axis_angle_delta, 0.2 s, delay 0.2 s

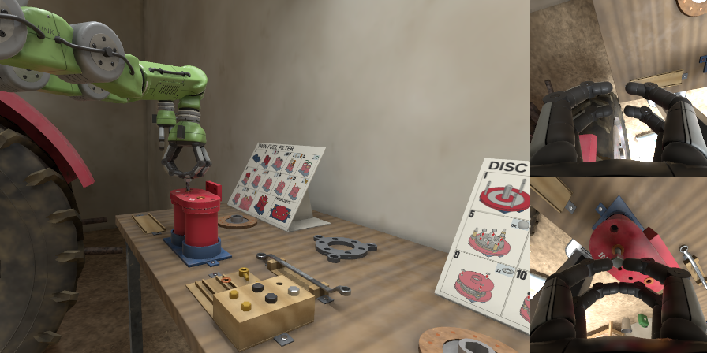R 466 67 982, -10 -10 -99, 75 -67 -1, 11, tips 19 -14 131, 18 13 131, -18 6 129, -18 -6 129. L 529 458 1032, 0 0 -100, -24 -97 0, 15, tips 19 15 131, 18 -16 131, -18 -15 131, -18 16 131. Base. Camera 195 -734 1109, 54 83 -14, 84 -54 2

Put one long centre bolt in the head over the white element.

right position: 0.0 0.1 -1.7; rotation: 0.77 -0.62 0.14 0.2; gripper: 0.0; thumb: 0.0 0.6 -0.3; index: 0.0 -1.0 -0.6; middle: 0.0 -0.7 -0.4; ring: 0.0 0.7 -0.4
left position: 0.0 0.0 0.0; gripper: 1.5; thumb: 0.0 0.0 0.0; index: 0.0 0.0 0.0; middle: 0.0 0.1 0.0; ring: 0.0 0.0 0.0
base: 0.0 0.0 0.0
